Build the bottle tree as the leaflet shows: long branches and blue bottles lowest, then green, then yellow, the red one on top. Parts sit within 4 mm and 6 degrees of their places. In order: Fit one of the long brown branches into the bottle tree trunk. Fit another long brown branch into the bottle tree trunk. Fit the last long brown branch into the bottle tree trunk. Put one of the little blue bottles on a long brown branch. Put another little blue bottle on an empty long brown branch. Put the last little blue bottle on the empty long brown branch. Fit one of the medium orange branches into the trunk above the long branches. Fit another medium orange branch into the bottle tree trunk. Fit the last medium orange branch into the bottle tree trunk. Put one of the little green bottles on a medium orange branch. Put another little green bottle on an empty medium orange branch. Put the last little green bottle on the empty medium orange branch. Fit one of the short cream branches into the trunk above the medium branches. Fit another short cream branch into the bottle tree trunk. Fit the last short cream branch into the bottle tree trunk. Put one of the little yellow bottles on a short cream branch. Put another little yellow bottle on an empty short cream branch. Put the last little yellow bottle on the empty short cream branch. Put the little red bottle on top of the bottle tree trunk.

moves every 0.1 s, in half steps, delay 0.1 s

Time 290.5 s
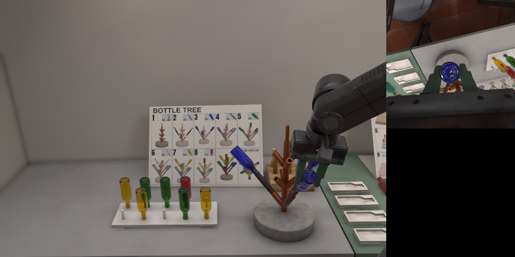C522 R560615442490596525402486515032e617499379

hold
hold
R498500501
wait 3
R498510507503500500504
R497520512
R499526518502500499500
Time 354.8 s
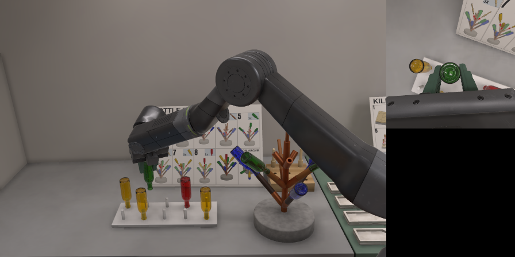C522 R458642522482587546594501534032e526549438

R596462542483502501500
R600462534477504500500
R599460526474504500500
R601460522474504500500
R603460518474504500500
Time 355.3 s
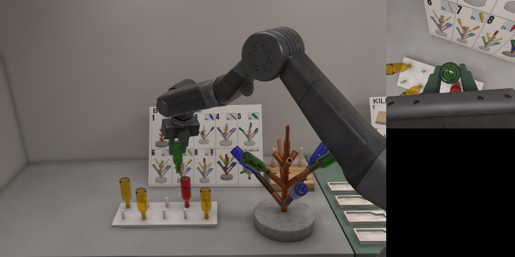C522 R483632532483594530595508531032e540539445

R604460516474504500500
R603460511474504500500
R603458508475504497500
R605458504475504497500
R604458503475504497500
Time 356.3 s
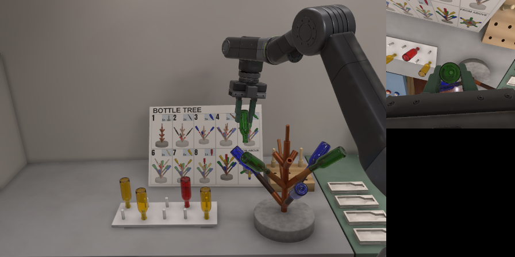C522 R539611536486598485597517517032e569530457

R600458488482502496500
R583468489488502497500
R560478489
R531488491499500498500
hold
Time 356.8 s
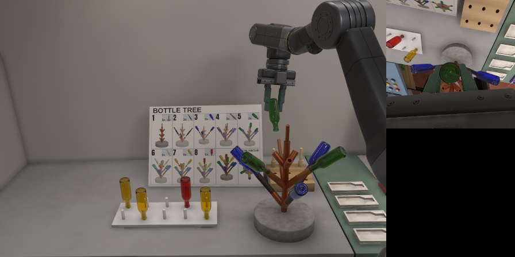C522 R561603534487596475598516513032e580528459

hold
R499500498
hold
hold
R499498496
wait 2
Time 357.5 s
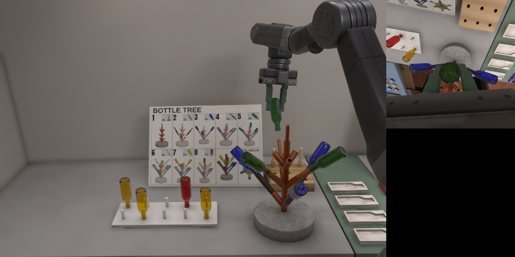C522 R561603534488596475598516514032e580528459

R499498496
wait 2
R499504488500500500504
R496512478502500499500
R496516472
R499518473
R501516479
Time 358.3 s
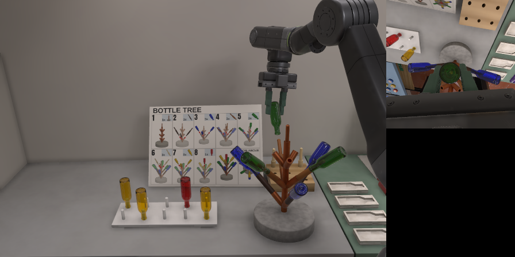C522 R560605531488596475598515514032e580525456

R499514483
R499514483
R500516480
R499520476
R499522473
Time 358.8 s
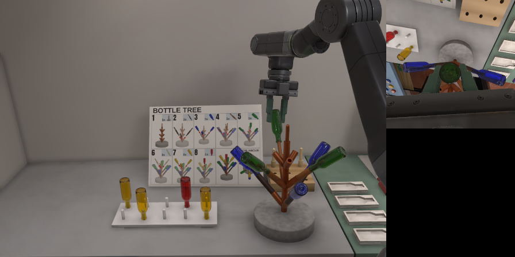C522 R560610527488596475598515514032e580523454

R501522472
R499522473
R498518478
R500512484
hold
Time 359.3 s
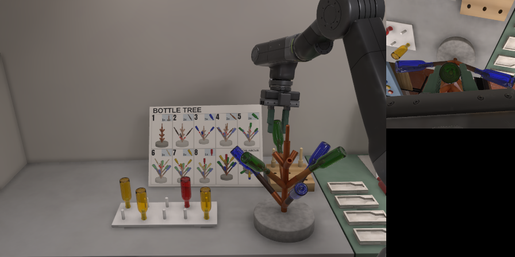C522 R560617520488596475598515514032e580521451

R499502493
hold
hold
R500498497500500500500
hold
hold
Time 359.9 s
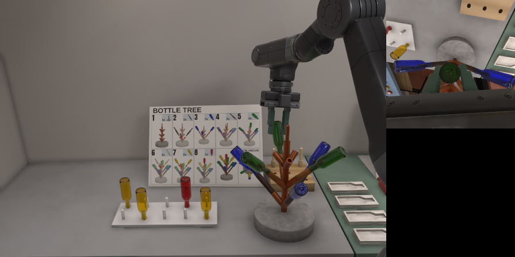C522 R560617520488596476598515514032e580521450

hold
R500498497500500500518
hold
hold
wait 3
R502490499
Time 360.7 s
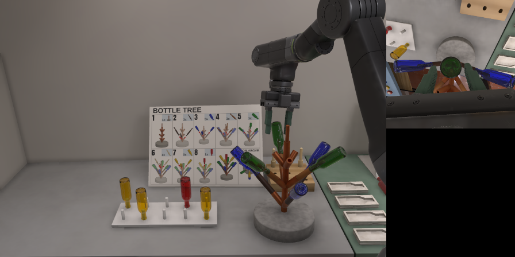C522 R560617520488596476598515514050e580521451

R504468505
R506446511
R507438512
R509450521
R514480540502500499500
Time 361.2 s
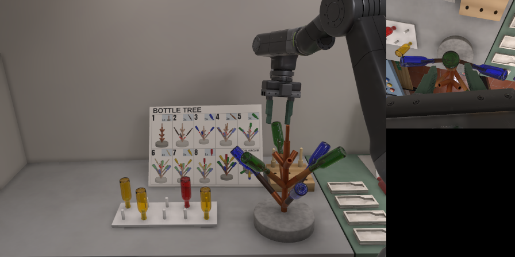C522 R561608522488596476598515514050e581520449

R521514562508504497500
R529540579512506493500
R537554586515508490500
R539566586517508489500
R540572580518510491477
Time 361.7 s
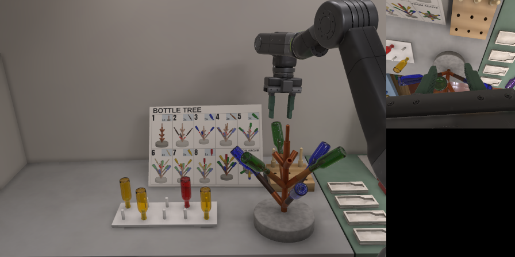C522 R567612540492598483599510511050e581529461

R538576574518510491500
R539582569518508491500
R537588560515506493500
R530586548509504495500
R521574530
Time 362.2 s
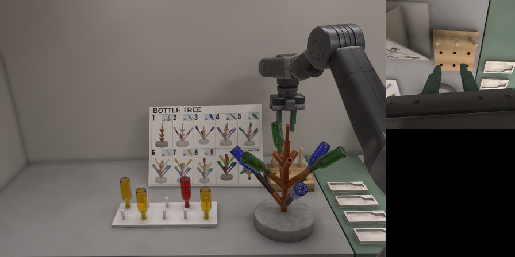C522 R578634560499600497600501504027e582544474

R511552514
R505522503503500500500
R502504499
hold
hold
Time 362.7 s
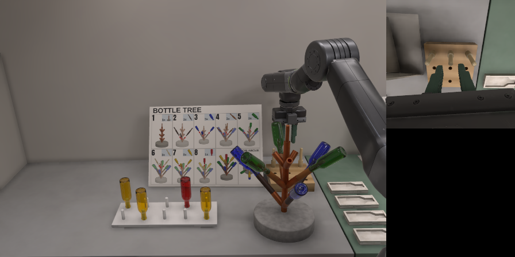C522 R581645565500600500600500504027e583551479

R499518496
R499540496
R499554496501502502500
R500556497
R500552497
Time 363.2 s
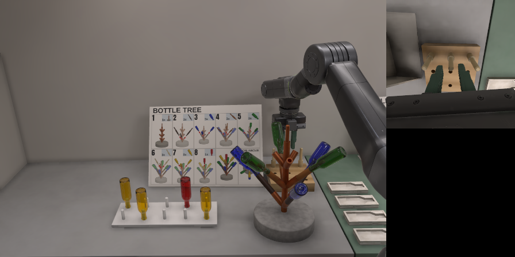C522 R581653564500600500600500503027e583554480

R500544497
R500524497
hold
R500498497
R500498497500500500473
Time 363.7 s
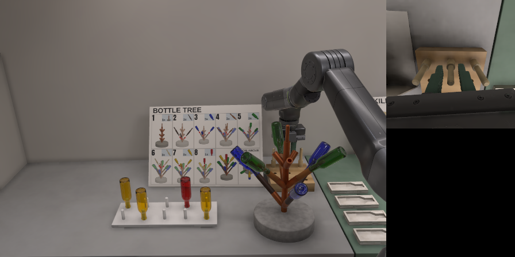C522 R581662564499600500600501503027e582559483

hold
hold
hold
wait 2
R499494498
R499476498
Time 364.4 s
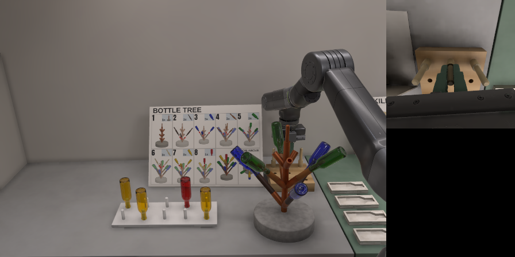C522 R581662564499600500600501503009e582559483

R500458497
R500448497
R500450497
R500468497
hold
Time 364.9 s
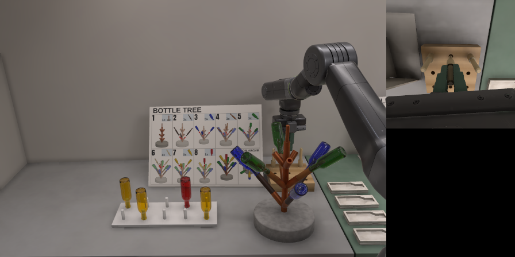C522 R581652564499600500600501503009e583554480

hold
hold
R500484480498500501500
R499468460497500505500
R501452436493500513500
R500444419487500523500
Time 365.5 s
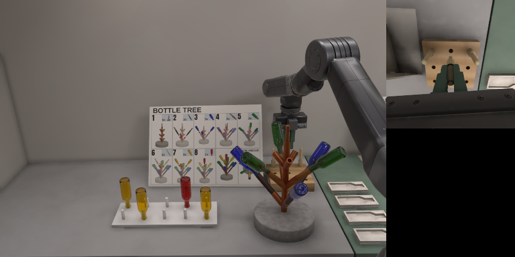C522 R581649561498600499600502503009e583549478

R500440409482500529500
R499440407481502530500
R499438407481502530500
R500436409481500530500
R500434409480500533500
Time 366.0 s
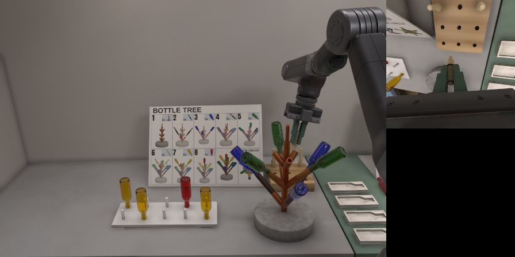C522 R581634538474595485596526500009e592531465

R499432412480500533500
R499428412481500530500
R499428414481500530500
R502428418484500525500
R504430424488500517500
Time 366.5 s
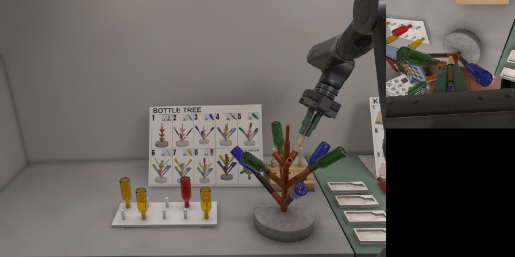C522 R580616515448581471585552492009e600520453

R500444439493500508500
R498462456
R497480477
hold
hold
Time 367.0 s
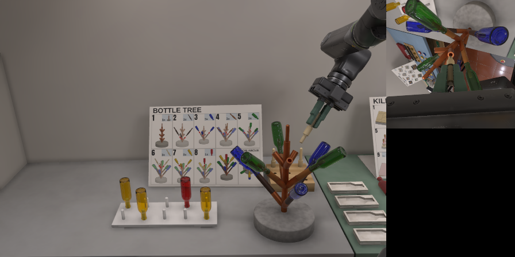C522 R580604501442575467581558489009e602512441

R500500497
R499500496500500500504
R494510492
R486520488498500501500
R482524486
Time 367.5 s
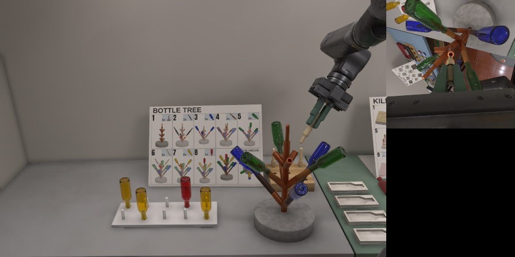C522 R580605501442575466581558489009e602512441

R482522486
R485518487
R487514490
R486518488
R483522488
